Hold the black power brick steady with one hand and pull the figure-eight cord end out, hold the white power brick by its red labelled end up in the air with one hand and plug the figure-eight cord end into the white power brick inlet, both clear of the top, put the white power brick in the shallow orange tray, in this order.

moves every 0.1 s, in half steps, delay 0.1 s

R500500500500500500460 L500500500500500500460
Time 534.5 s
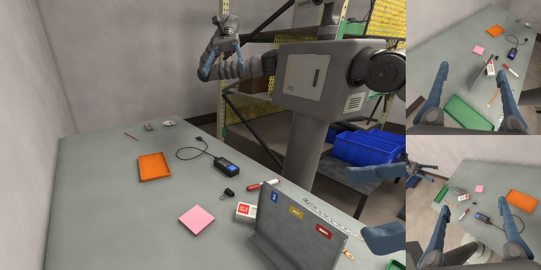C523 R515515431484563424408517534124e502527540 L554551308429559538547499588124e670543318

R500506500501504498460 L496500505500500500460
R499514502502508492460 L491502516498502499460
R497528501505516485500 L485504529497504497500
R497540503507522479460 L476506543497506497463
R497552503510530474460 L468508555495506494500
R497558503512534470466 L462508568495508494500
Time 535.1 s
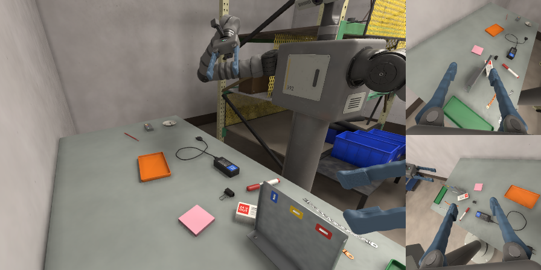C523 R515519431482566427413524542084e502528539 L552551312430560539548500588078e669542317

R496564505513538466500 L457508577494510494500
R496566505513538464500 L452510584494510494500
R494566505512540464500 L452510585494512494500e460476479
R494566505513540466500 L451512587494512494500e450486480
R496566505513540466500 L449510589494512494500e438502483
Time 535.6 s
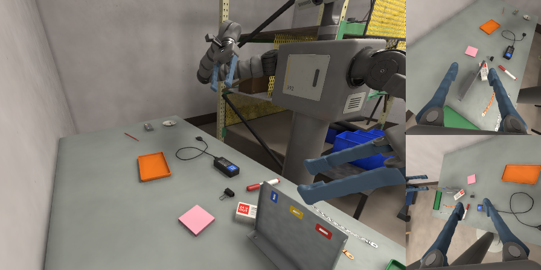C523 R514532432482576437433537564050e501530536 L543553327436565540554501584078e663537313

R496566505513538466500 L448510591492510493500e427516485
R499568504513540466500 L451512589492510493500
R497568503513540466500 L452514592492512493500
R496568505512542468500 L456520591494512494500
R496566505512542468500 L462526593494512494500
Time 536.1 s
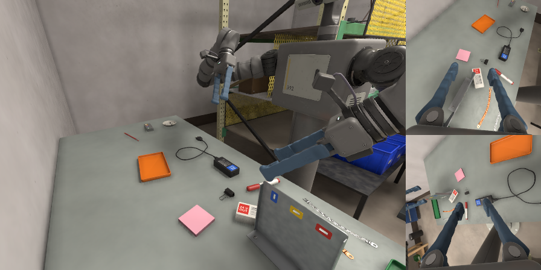C523 R514545432485584448462544582050e501535533 L534556345442570541560503580078e648541311

R498566506512542470500 L468532593494512494500
R498566506513544473500 L475538591494512494500
R496568505514544475500 L482544591494512492500
R496568505514546475500 L489548589494512492500
R496568505515546478500e501514484 L493552588494514492500
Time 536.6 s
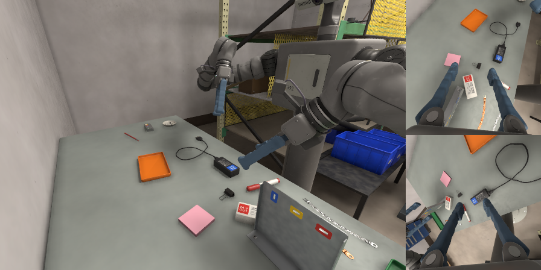C523 R513558434489591459496541591050e502540530 L529563363449575543567503574078e634547312

R496566505515548480500e499506485 L493554588494514494500
R496566505516548482500e495494488 L496554587494514494500
R496566505516548482500e493492487 L496554587494512494500
R496564505516548482500e494490486 L496554587496512492500
R496564505516548484500e495492484 L496556587496512492500
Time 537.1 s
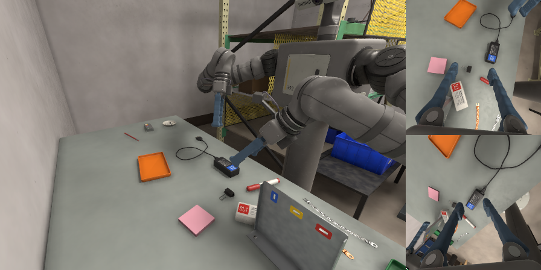C523 R512571434491596472531529591050e501540527 L528573380457579543573503568078e624553316

R496564505516548484500e495492484 L495556589496512492500
R496566505517548485500e495496482 L496556587494512494500
R496566505517548485500e496496480 L496554587494512494500
R496566505517548485500e498506479 L495552582494512494500
R498562506516548484500e502516480 L497546575495510494500
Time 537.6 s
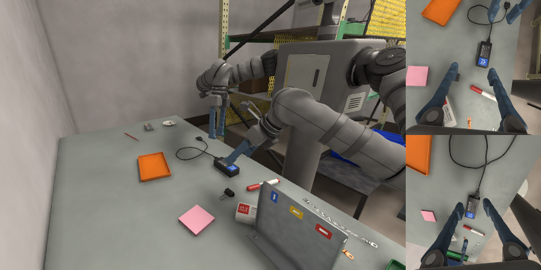C523 R511584435495599486561514578050e500539524 L527584396464582544579501562078e613560322

R499558504515544486500e502518482 L498542566495510494500
R501550504512538487500e503514484 L498534554497508495500
R499540502509530490500e500506487 L497526543497506497500
R499528502506520494500e500502494 L497518529499504497500
hold
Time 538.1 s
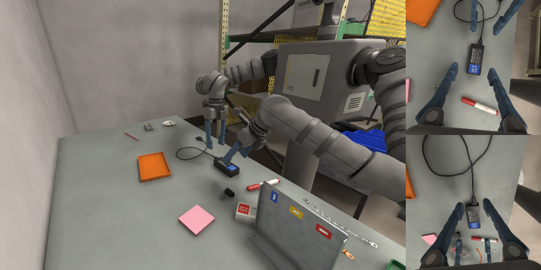C523 R511594436501600495580502559050e500542521 L526592408470585544582500557078e605563328

L500504506
hold
hold
R500514500504502501480 L499520504
R501528498506502502500 L498540508
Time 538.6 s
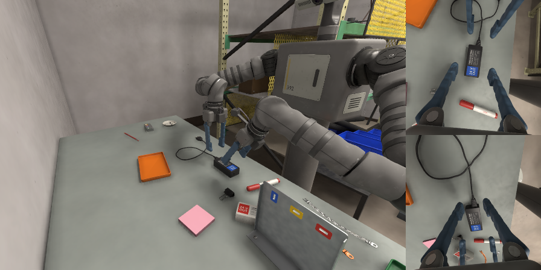C523 R511595436502600496582500557050e500542521 L526593409470585544582500557078e605564328

R501542496509502505500e498502480 L494562511
R501548496509500505500e497496478 L492570512
R501548496508500507500e495494475 L492570512
R501544496509500505500e497494478 L493560510
R503532499e497496482 L496542507
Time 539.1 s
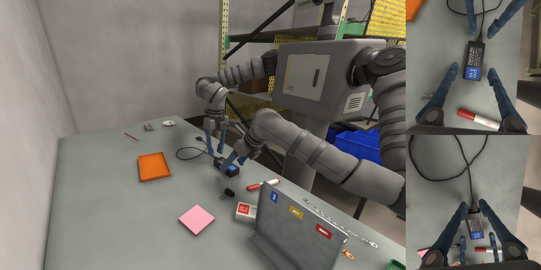C523 R511604435499600502583499556030e500542516 L525605412470585544582499557078e607569332

hold
hold
R500502500 L500502500500500500460
L500500500500500500460
L500500500500500500460
hold
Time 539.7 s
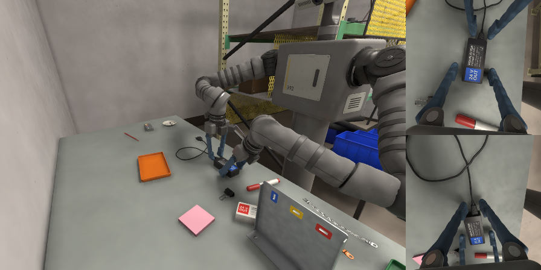C523 R511606435498600504583499556030e499541515 L525608412470585544582500557078e608571332

L500500500500500500460
L500500500500500500460
L500500500500500500490
L500500500500500500490
L500500500499500502490
R501504498503500503500 L500498500503500503500
R503508497506500506500e495486477 L501498498508500507500
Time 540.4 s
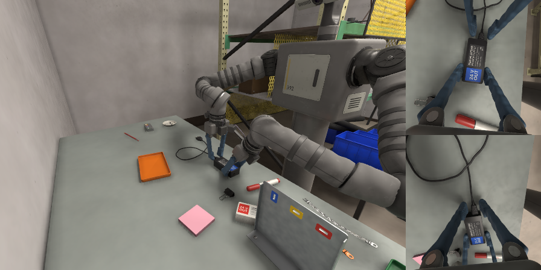C523 R511606435498600504583499556030e499541515 L525608412470585544582500557049e608571332

R504512495510500507500e491478462 L501496498515500511500
R504514493513500511500e490472453 L501496496519500514500e558526504
R504514495513500511500e492474453 L501496498519500514500
R504512495512500508500e492476458 L501496498517498514500
R501508498 L501498498
